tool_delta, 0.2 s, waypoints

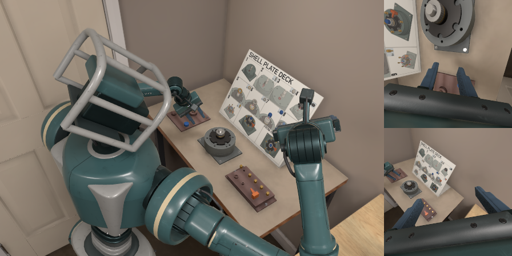R 272 533 581, 33 49 81, 91 -38 -13, 110. L 18 928 1059, 43 89 12, -84 45 -31, 40. Base. Camera 1037, 0 68 73, 100 1 0

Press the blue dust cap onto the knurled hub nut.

R500500500 L446542506527513391500 B500501501
